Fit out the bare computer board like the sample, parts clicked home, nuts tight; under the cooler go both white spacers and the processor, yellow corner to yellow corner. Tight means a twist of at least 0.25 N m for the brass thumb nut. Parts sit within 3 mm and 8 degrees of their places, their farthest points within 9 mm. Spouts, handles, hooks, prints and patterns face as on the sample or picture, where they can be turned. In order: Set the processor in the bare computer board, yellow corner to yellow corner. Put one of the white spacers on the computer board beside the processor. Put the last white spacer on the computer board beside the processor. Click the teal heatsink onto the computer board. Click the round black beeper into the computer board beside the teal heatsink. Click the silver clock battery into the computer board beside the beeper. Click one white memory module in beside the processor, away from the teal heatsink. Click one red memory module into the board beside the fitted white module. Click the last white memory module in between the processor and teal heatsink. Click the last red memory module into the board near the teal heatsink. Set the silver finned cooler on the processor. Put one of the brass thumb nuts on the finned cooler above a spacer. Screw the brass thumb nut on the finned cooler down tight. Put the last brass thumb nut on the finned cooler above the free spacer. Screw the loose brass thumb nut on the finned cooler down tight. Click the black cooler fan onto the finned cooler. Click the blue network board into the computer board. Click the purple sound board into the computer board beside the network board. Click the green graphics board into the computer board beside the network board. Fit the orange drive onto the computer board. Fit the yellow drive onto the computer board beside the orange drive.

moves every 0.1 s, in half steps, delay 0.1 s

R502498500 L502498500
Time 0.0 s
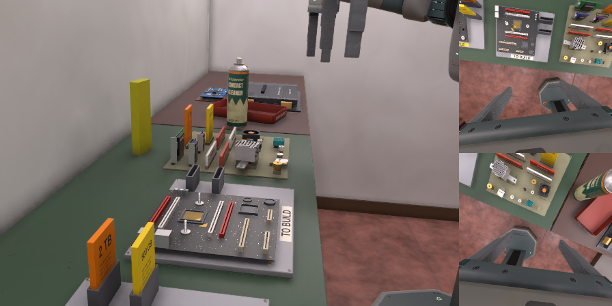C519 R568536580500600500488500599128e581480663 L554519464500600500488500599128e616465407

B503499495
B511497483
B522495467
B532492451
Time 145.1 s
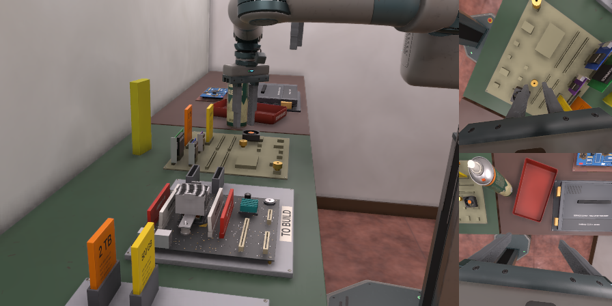C519 R563536660500600500527500596128e622483719 L515587563500600500415500448037e519498481

Le499512506
hold
hold
hold
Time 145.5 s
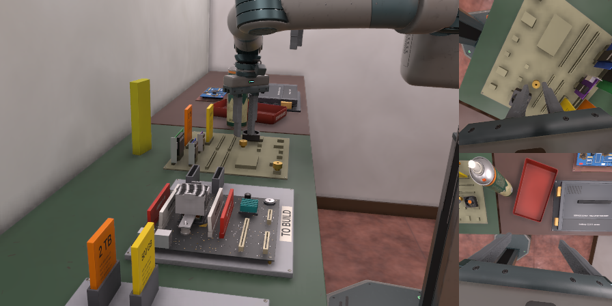C519 R563536660500600500527500596128e622483719 L515592564500600500415500448037e519499482

hold
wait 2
L500500496
L501500494
hold
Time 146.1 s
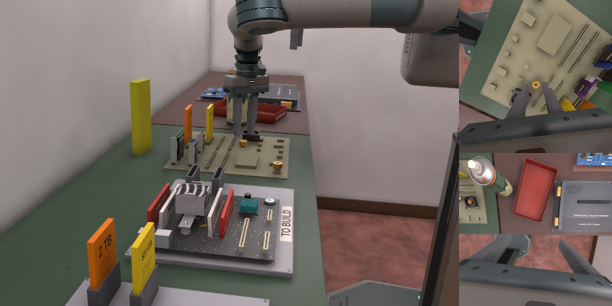C519 R563536660500600500527500596128e622483719 L515592563500600500415500448037e519499482

hold
hold
L501506498
L501514498
L501524498
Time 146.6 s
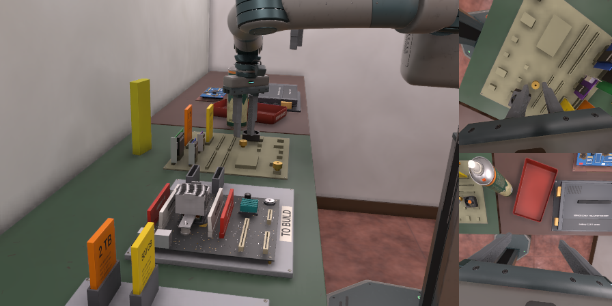C519 R563536660500600500527500596128e622483719 L515592563500600500415500448037e519499481

L501528498
L501528498
L501524498500500500500
hold
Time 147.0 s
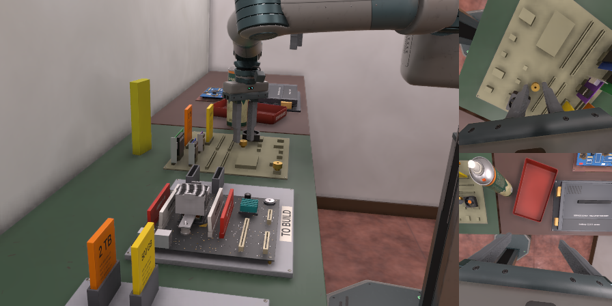C519 R563536660500600500527500596128e622483719 L515597563500600500415500448037e519503482

hold
hold
L504500497500500500464
hold
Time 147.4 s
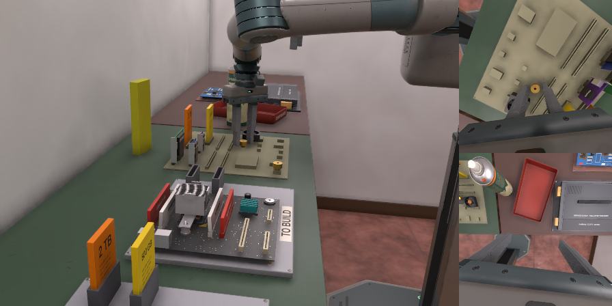C519 R563536660500600500527500596128e622483719 L515598563500600500415500448036e519504482

hold
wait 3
L501486498
L502470496
L500442496
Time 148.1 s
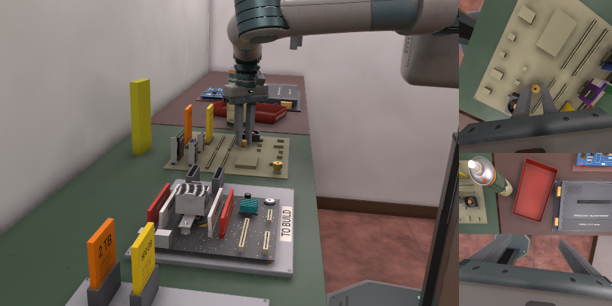C519 R563536660500600500527500596128e622483719 L515597563500600500415500448023e519503482

L498420490
Re496500498 L497404476e506440471
L494402459500496500500
L491416444498484499500
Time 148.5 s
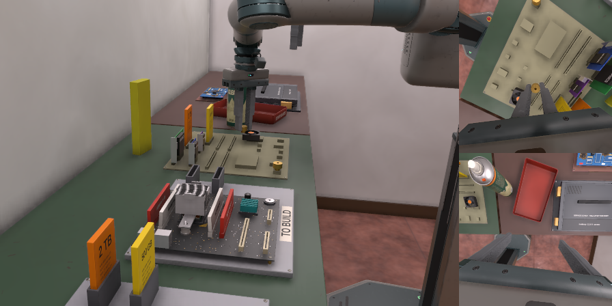C519 R563536660500600500527500596128e622482719 L514584561500600500415500448023e519497479

L488434431498470499500
L485456420499460497500
L481472409500454500500
L481484398500454500500
